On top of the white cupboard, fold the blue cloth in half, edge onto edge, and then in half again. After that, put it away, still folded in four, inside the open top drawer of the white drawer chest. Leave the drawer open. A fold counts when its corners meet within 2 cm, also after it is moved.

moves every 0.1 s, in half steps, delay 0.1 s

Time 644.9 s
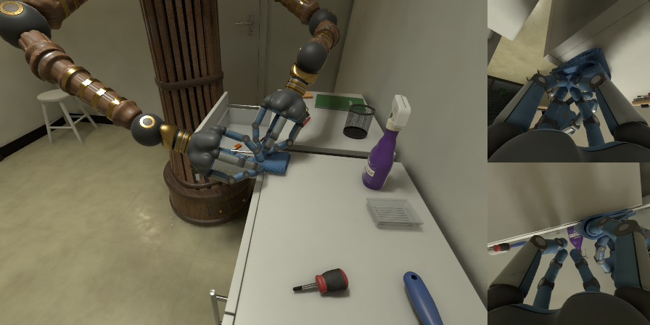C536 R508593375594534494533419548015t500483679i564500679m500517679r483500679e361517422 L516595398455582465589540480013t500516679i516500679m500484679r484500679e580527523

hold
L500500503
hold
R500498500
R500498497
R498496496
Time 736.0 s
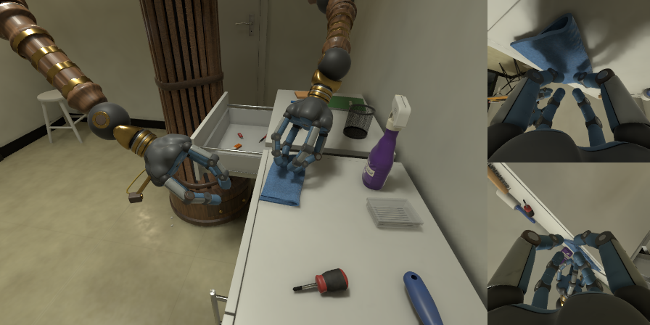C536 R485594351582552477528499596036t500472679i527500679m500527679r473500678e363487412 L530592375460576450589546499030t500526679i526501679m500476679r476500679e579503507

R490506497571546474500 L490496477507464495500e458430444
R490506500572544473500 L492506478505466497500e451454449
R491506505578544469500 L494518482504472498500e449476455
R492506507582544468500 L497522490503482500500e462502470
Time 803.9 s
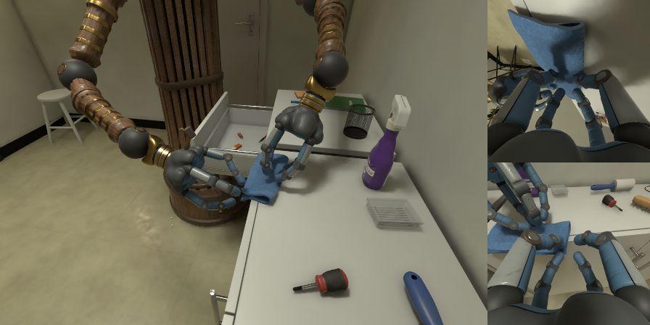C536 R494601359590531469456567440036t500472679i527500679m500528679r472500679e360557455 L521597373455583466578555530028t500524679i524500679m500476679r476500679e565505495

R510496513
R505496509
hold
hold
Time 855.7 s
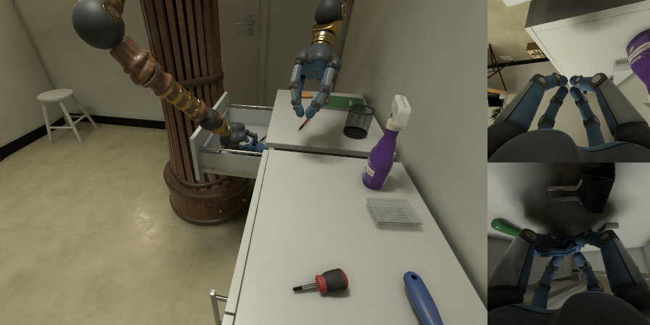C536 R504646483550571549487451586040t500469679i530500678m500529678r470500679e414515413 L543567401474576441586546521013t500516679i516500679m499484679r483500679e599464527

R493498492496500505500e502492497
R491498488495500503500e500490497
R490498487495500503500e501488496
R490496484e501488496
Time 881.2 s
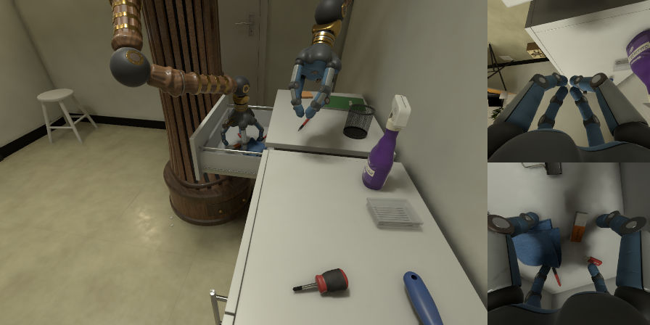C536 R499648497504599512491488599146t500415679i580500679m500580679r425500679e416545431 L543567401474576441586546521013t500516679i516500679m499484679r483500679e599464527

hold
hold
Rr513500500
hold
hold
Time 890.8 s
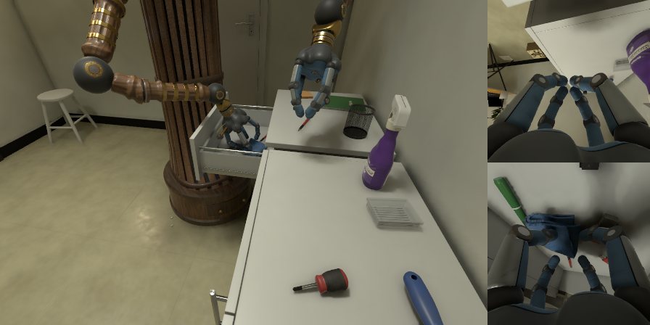C536 R505645493546588514483493598066t500458679i541500679m500543679r458500678e383552439 L543567401474576441586546521013t500516679i516500679m499484679r483500679e599464527

R501498496507500508500t500504500e526480477
R502496497507500508500t500511496i483500493m500484494r516500494
R502496497507500508500t500521490i469500485m500470486r530500486
R502494497507500508500t500519491i472500486m500473487r527500487
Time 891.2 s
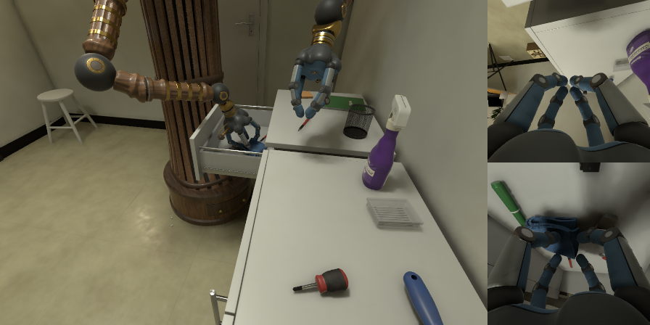C536 R505645492541589519484487598044t500468676i530500675m500531675r469500675e388549435 L543567401474576441586546521013t500516679i516500679m499484679r483500679e599464527

Rt500507498i490500497m500490497r510500497
Rt500498503i504499505m500505505r495500505
Rt500495504i508499507m500510507r490500507
Rt500496503i508499506m500509506r491500506
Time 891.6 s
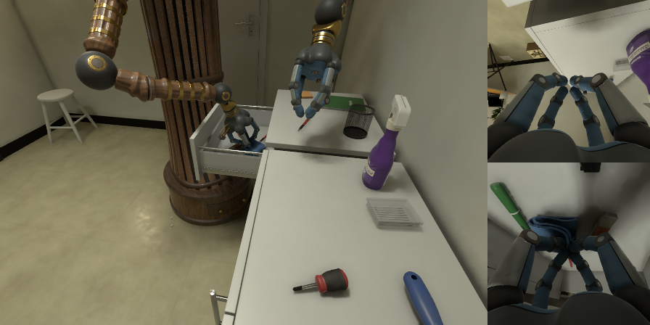C536 R505645491538590521484484597021t500477674i516501671m500517671r483500671e390547433 L543567401474576441586546521013t500516679i516500679m499484679r483500679e599464527

Rt500497503i507500504m500507504r493500504
Rt500497502i505500503m500505503r494500503
Ri504500502m500504502r496500502
Rt500492502i511500503m500509503r490500503
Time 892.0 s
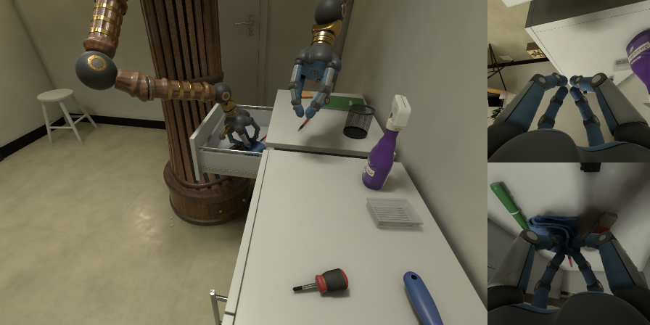C536 R505645491538590521484484597034t500473677i524500676m500526676r474500676e390547433 L543567401474576441586546521013t500516679i516500679m499484679r483500679e599464527

Rt500490501i513500502m500511502r488500502
Rt500492502
Rt500496501
hold
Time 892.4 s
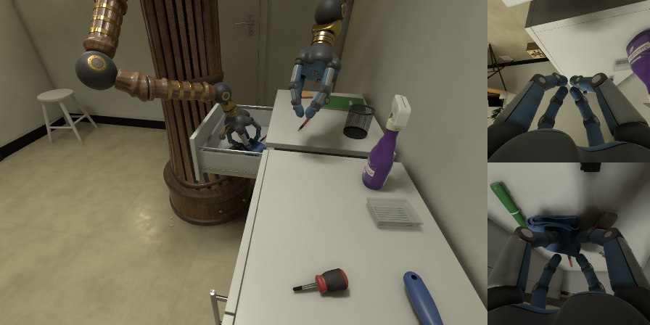C536 R506645491538590521484484597054t500463679i537500678m500536679r463500678e390547433 L543567401474576441586546521013t500516679i516500679m499484679r483500679e599464527

Rm500501500
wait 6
R500500497503500502500t500506499i496500500m500496500r504500500
R501498496505500507500
R501498496505500507500t500505500i496500500m500496500r504500500
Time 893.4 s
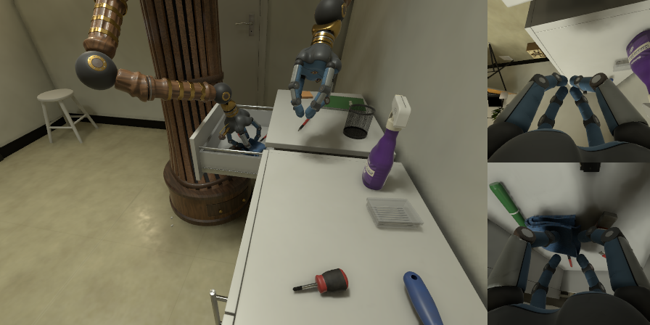C536 R505645491538590522484483597054t500464679i537500678m500537679r463500679e391547433 L543567401474576441586546521013t500516679i516500679m499484679r483500679e599464527

R501498496505500507500t500503500i496500500m500495500r504500500
R501498496505500507500i496500500r504500500
R501498496505500507500t500510496i485500494m500485494r515500494
R501498496505500507500t500520490i472500485m500472485r528500485
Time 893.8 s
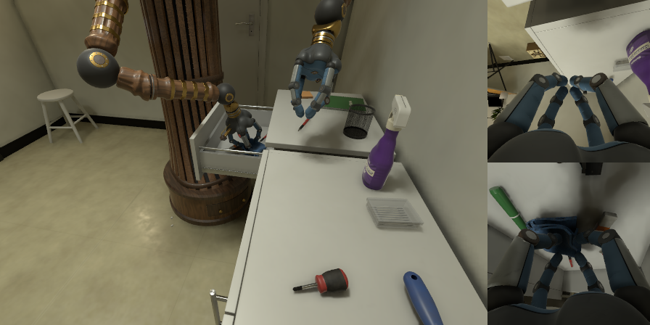C536 R506644490533591525485478597043t500469679i532500679m500531679r468500679e394545431 L543567401474576441586546521013t500516679i516500679m499484679r483500679e599464527

R501498496505500507500t500519490i474500485m500473485r527500485
R501498498t500507497i490500495m500490495r510500495
Rt500499502i498498501m499504504r496501504
Rt500497503i502498503m499509506r492501506
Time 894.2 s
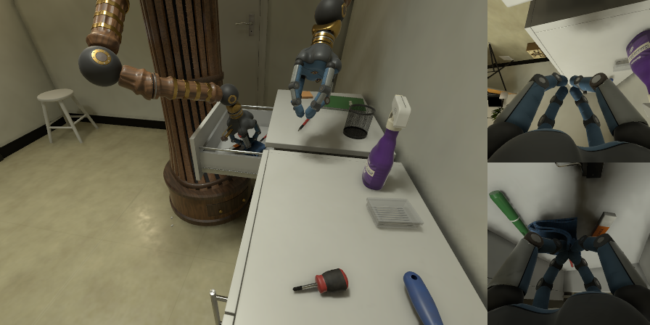C536 R506644489529591528486475596005t500484672i515502671m501509668r490499668e397543429 L543567401474576441586546521013t500516679i516500679m499484679r483500679e599464527

Rt500497503i503498503m499509506r492501506
Rt500497502i504498503m500507504r493500504
Rt500498502i504499503m500505503r495500503
Rt500498501i504499502m500504502r496500502
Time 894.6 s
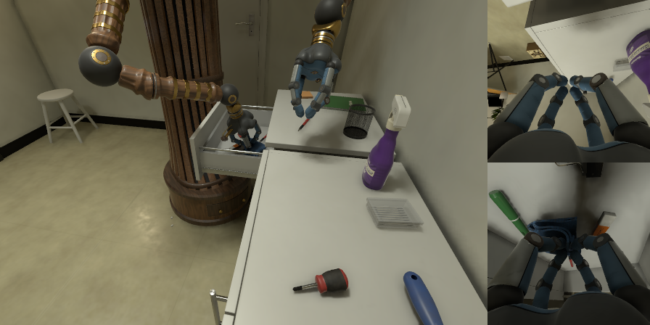C536 R506644489529591528486475596019t500480676i519501675m500518675r481500675e397543429 L543567401474576441586546521013t500516679i516500679m499484679r483500679e599464527

Rt500498501m500504502r497500502
Ri503500501r497500501
Rt500499501i502500501r498500501
Rm500501501r498500501
Ri501500501m500501501
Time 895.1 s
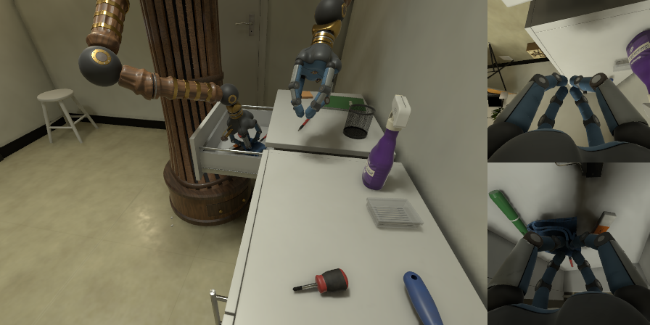C536 R506644489529591528486475596028t500477678i524500678m500524678r475500678e397543429 L543567401474576441586546521013t500516679i516500679m499484679r483500679e599464527

Ri501500501m500501501
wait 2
R498494499
R500490497
R500488497t500496501i502500501m500503501r497500501
R498490496t500493501i505500501m500506501r495500501
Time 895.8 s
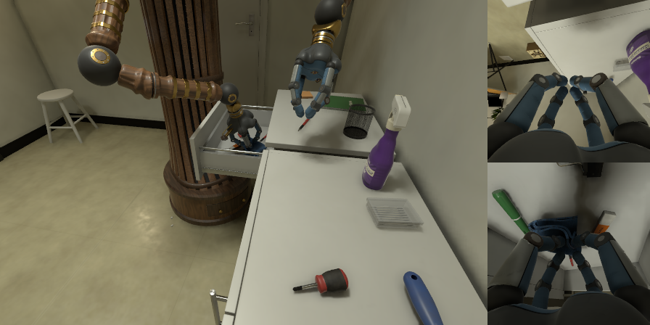C536 R506643489529591528486475596029t500477678i525500679m500525678r475500678e396543429 L543567401474576441586546521013t500516679i516500679m499484679r483500679e599464527

R498492496i505500500
Rt500497500m500503500r497500500
hold
hold
R500500500503500505500
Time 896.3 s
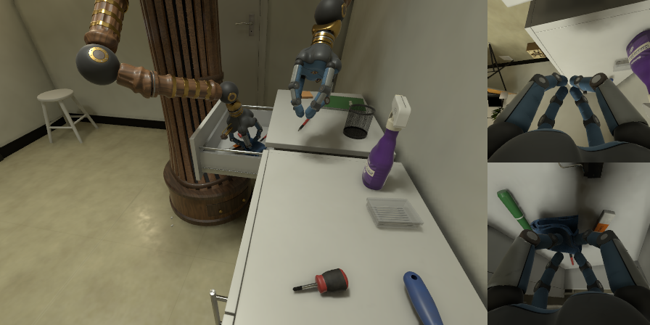C536 R506642488529591528486475596040t500470679i530500679m500530679r470500679e396542428 L543567401474576441586546521013t500516679i516500679m499484679r483500679e599464527

R501502498508500509500
R501502498511500511500
R503502500510500513500
R503502500509500512500
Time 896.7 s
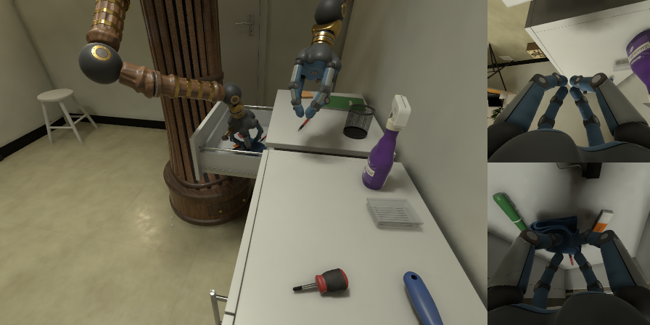C536 R506642488524591533488469594040t500470679i530500679m500530679r470500679e400541427 L543567401474576441586546521013t500516679i516500679m499484679r483500679e599464527

R503502500510500510500
R501502498509500512500
R500502500509500512500
R502500501
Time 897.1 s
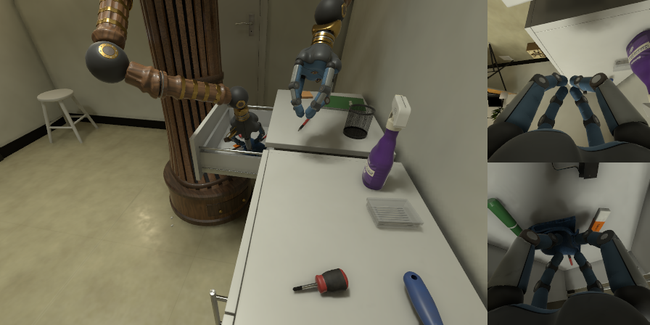C536 R506643487515590540491461592040t500470679i530500679m500530679r470500679e405540426 L543567401474576441586546521013t500516679i516500679m499484679r483500679e599464527

hold
hold
hold
hold
Rt500503500i498500500m500497500r502500500
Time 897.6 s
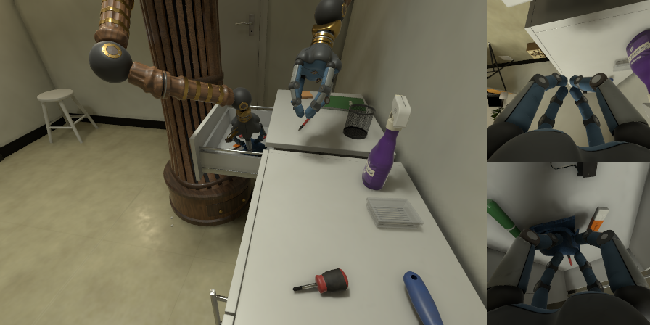C536 R507643488513590542492459591040t500470679i530500679m500530679r470500679e407540427 L543567401474576441586546521013t500516679i516500679m499484679r483500679e599464528

Rt500505500i495500500m500495500r505500500
Rt500505500m500495500
Rt500505500i495500500m500494500r505500500
Rt500505500i495500500m500494500r505500500
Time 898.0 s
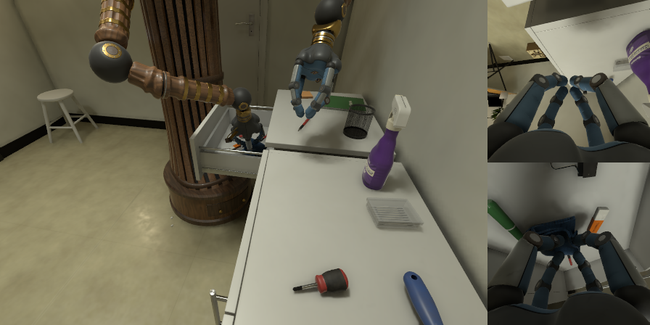C536 R507643488513590542492459591031t500475679i526500679m500525679r474500679e407540427 L543567401474576441586546521013t500516679i516500679m499484679r483500679e599464528

Rt500505500i495500500m500494500r505500500
Rt500505500i495500500m500494500r505500500
Rt500505500i495500500m500494500r505500500
Rt500506500i494500500m500494500r505500500
